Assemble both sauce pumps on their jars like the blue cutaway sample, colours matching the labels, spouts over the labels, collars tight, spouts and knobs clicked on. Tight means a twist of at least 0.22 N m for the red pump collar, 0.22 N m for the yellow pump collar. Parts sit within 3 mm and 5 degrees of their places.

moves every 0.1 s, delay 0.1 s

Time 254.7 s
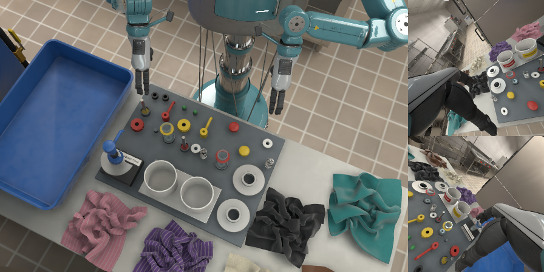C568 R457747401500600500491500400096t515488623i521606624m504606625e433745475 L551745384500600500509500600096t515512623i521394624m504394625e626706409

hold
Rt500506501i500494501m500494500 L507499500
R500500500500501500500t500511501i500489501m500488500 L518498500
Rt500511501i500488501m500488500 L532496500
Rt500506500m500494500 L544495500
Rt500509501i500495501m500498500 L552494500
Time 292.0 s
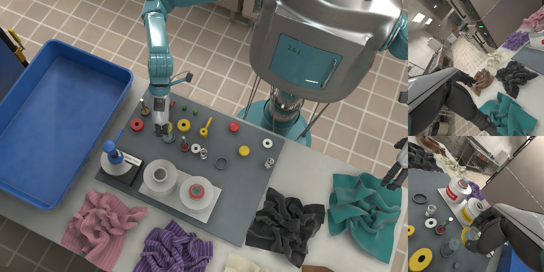C568 R467781373499600500486500401029t515525624i524569626m506569626e463744468 L624738327500600500543500590096t515512623i521394624m504394625e701717364

R498463464e500499457
R497465463
R497468460
R497474457
R497483455
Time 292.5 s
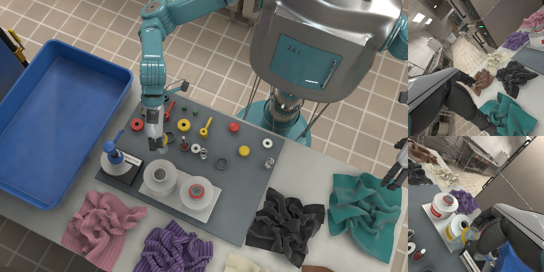C568 R465763353501600500486501401029t515525624i524568626m506569625e465742443 L624738327500600500543500590096t515512623i521394624m504394625e701717363

R497491456
R497496464
R498500475
R498504488
R499507496
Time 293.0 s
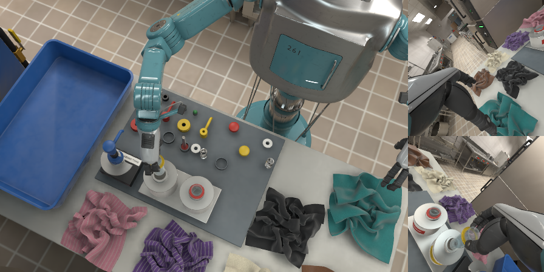C568 R464762337501600501486501401029t515525624i524568626m506569625e471739427 L624738327500600500543500590096t515512623i521394624m504394625e701717364

R500506500
hold
hold
hold
R499504500
R499509500499499499500
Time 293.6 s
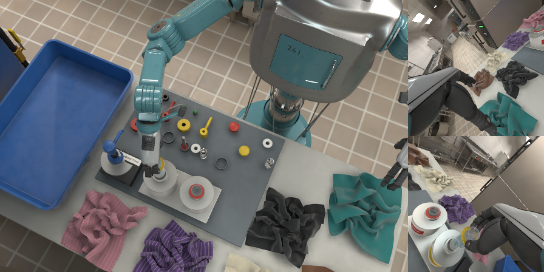C568 R464763337500600500486500401029t515525624i524568626m506569625e471740428 L624738327500600500543500590096t515512623i521394624m504394625e701717364

R500511500
R500510500
R500509500
R500509500
R500506500
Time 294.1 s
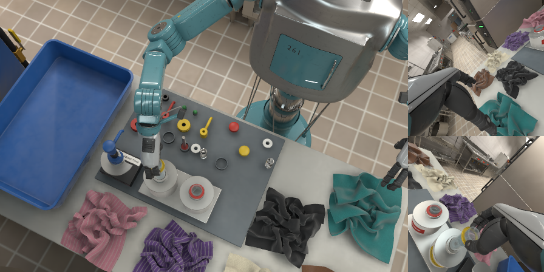C568 R464769337501600499487500401029t515525624i524568626m506569625e471743429 L624738327500600500543500590096t515512623i521394624m504394625e701717364

hold
hold
hold
R500512500
R500524500
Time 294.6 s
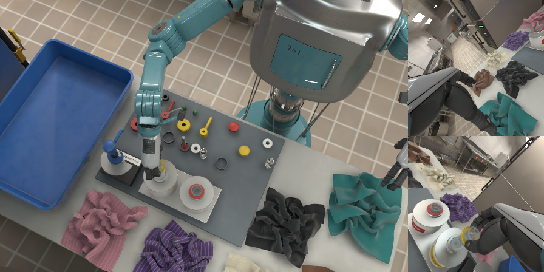C568 R464771336501600499487499401029t515525624i524568626m506569625e471744430 L624738327500600500543500590096t515512623i521394624m504394625e701717364

R500534500501500500500
R500535499
R501532499
R500524500
R500513501
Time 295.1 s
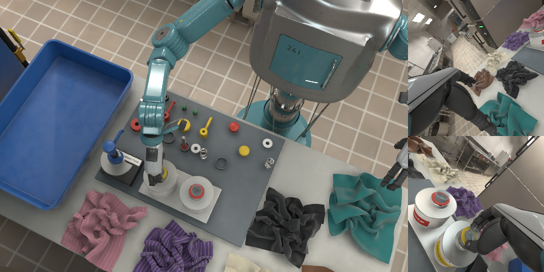C568 R464787336501600500487500401029t515525624i524568626m506569625e474750431 L624738327500600500543500590096t515512623i521394624m504394625e701717364

hold
R500500500
hold
Rt501508499i500496499m500497499
Rt500503500i500499500m500499500
Rt500499500i500501500m500501500
Ri500501500m500501500
Rt500498500i500502500m500502500
Rt500498500i500503500m500503500
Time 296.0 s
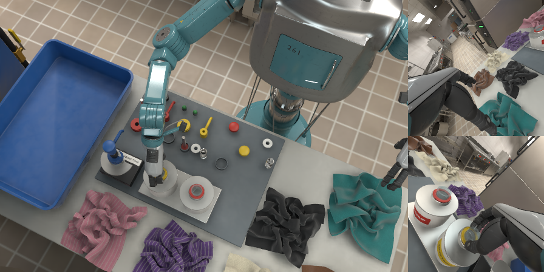C568 R464789336501600500487500401033t515522625i524570626m506571625e474751431 L624738327500600500543500590096t515512623i521394624m504394625e701717364

Rt500494500i500507500m500506500
Ri500507500
hold
hold
Ri499500500
hold
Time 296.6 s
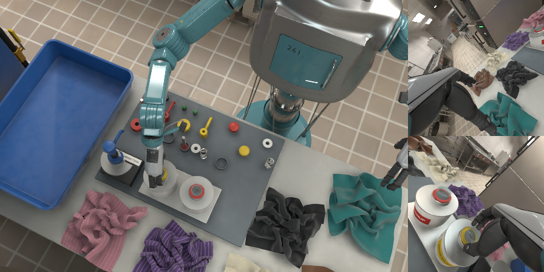C568 R464789336501600500487500401046t515517625i523578626m507577625e474751431 L624738327500600500543500590096t515512623i521394624m504394625e701717364

R500499500
R501491501
R502482503
R505477513500498500500
R509479525500496500500
R515489538501494500500e484498536
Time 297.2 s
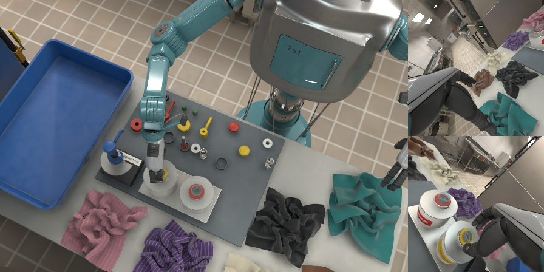C568 R466780342501600500489500401046t515516625i523577626m507577625e471749436 L624738326500600500543500590096t515512623i521394624m504394625e701717364

R519499547501492500500
R521507551501491500500
R521510551500491499500
R520511551500491499500
R520512551501491500500
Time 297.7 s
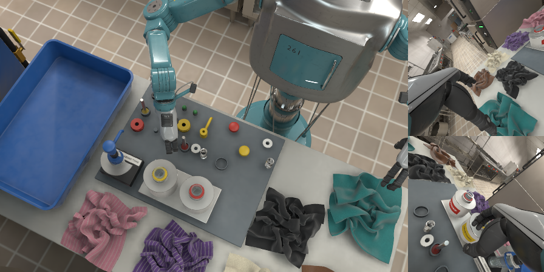C568 R477783367500600500504500400046t515516625i523577626m507577625e464747462 L624738327500600500543500590096t515512623i521394624m504394625e701717364

R520515550501491500500
R520520548501492499500
R518527544500493499500
R517534540500493499500
R515537537501493500500
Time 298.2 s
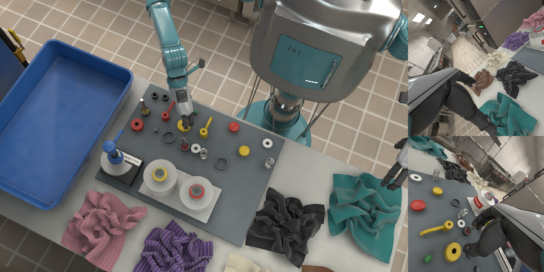C568 R487795391500600500518500402046t515516625i523577626m507577625e463736484 L624738327500600500543500590096t515512623i521394624m504394625e701717364

R514536534501494500500
R511529528500495499500
R508520520500497499500
R504510510
hold
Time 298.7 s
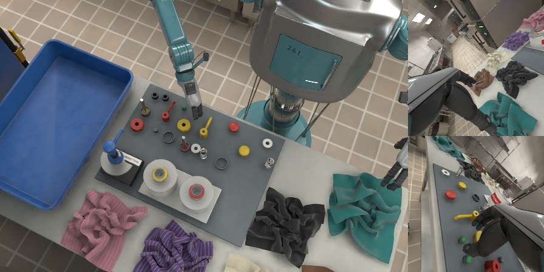C568 R492808403500600500525500403046t515516625i523577626m507577625e464730489 L624738327500600500543500590096t515512623i521394624m504394625e701717363

hold
hold
R499509500t500506500i500493500m500495500
R499517501500499501500
R499521501m500495500
R499518500500500500500i500497499m500499499
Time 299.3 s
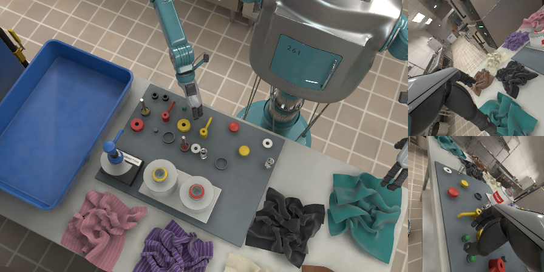C568 R492812404500600500526500403036t515521625i523571626m506573625e465734489 L624738327500600500543500590096t515512623i521394624m504394625e701717363

R500511500t501506499i500496499m500497499
Rt500501500i500499500m500499500
Rt500504499i500498500m500498500
Rt500499500i500502500m500500501
Rt500502500i500497500m500498500
Rt500503500i500495500m500496500
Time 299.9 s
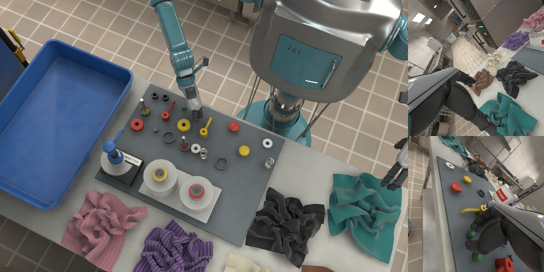C568 R491816404500600500526500403029t515525624i523569625m506570625e465736488 L624738327500600500543500590096t515512623i521394624m504394625e701717363

Ri500495500m500495500
Rt500504500i500495500m500495500
Ri500495500m500495500
Rt500503500i500495500m500495500
Rt500503500i500495500m500495500
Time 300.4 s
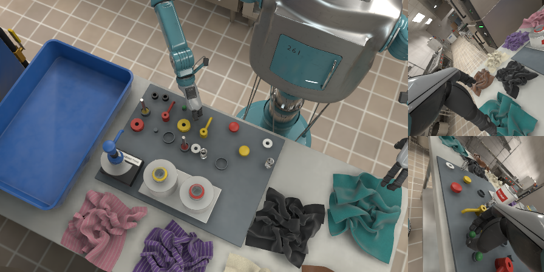C568 R491816404500600500526500403016t515530624i523560626m506562625e465736488 L624738327500600500543500590096t515512623i521394624m504394625e701717363

Rt500503500i500495500m500495500
Rt500504500i501500500m500495500
Rt500499500i500501500m500495500
Rt500502499i500497499m500499499
Rt500506498i499494499m500497498
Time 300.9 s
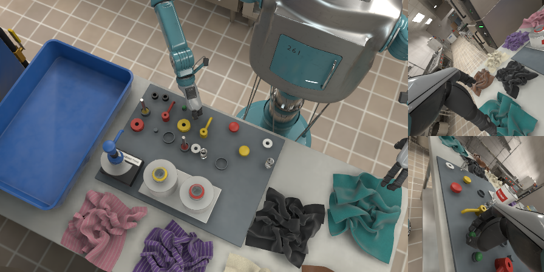C568 R491816404500600500526500403012t516532624i524558626m507558626e465736488 L624738327500600500543500590096t515512623i521394624m504394625e701717363

R500499500t500504499i500496499m500499498
R500491499t500504499m500498498
R500481494500501500500t501504499
R500473481500503500500t501505499
R502470467500505500500
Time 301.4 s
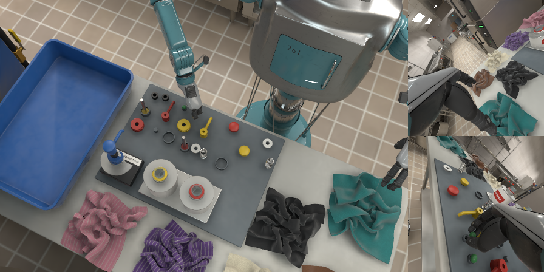C568 R491809400500600500524500403010t515532624i524556625m507558624e464735488 L624738327500600500543500590096t515512623i521394624m504394625e701717363

R502471456500506500500
R502474450500507500500e503535462
R502476448500507500500
R502478447499507500500
R502479447499507500500
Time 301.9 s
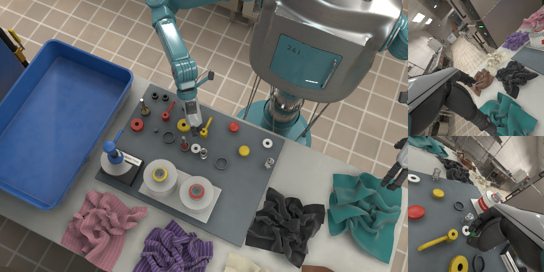C568 R492796375500600500512500401010t515533624i524556625m507558624e466752467 L624738327500600500543500590096t515512623i521394624m504394625e701717363

R502479447500508501500t501505499i499497499m499497500
R502479447500508501500t501506499i499496499
R502478447499507501500t501507498
R502479447499507500500m500497499
R502480447499508500500t501508498i499495498m500496498
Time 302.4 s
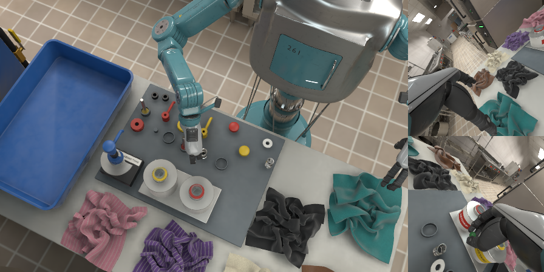C568 R493785347500600501499501400009t516533624i524556626m506558625e473756438 L624738327500600500543500590096t515512623i521394624m504394625e701717363

R502483447499508500500
R502487449499507501500
R501493459499506501500
R501499471499504501500
R500505485
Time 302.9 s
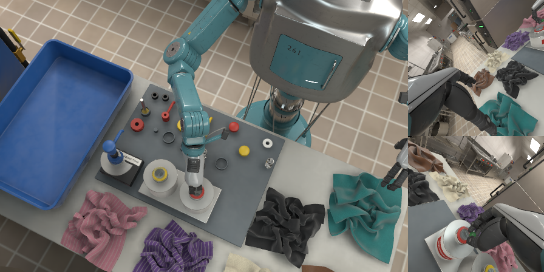C568 R494779324500600501487501401008t516533624i524555625m506557625e484750416 L624738326500600500543500590096t515512623i521394624m504394625e701717363

R499508495499501500500t501507498i499496499m500497499
Rt501506498i499497499
R499503500m500498499
Rt501505499
hold
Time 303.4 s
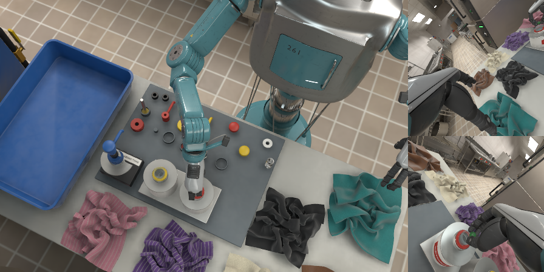C568 R494781322500600500486500401009t516533624i524556625m506558625e485751416 L624738327500600500543500590096t515512623i521394624m504394625e701717364

hold
R500503500
R501506499
R501508499
R500508500
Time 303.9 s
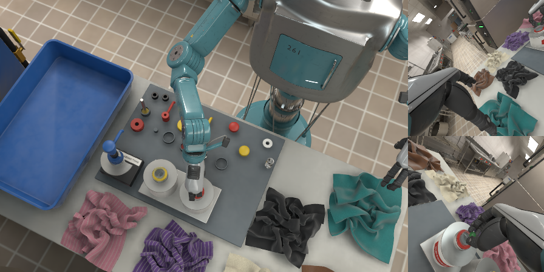C568 R494783322500600500486500401009t516533624i524556625m506558625e486752416 L624738327500600500543500590096t515512623i521394624m504394625e701717364

R500505500
R500502500
hold
hold
Rt500503500i499498500m500499500
Rt499500500i500499500m500499500
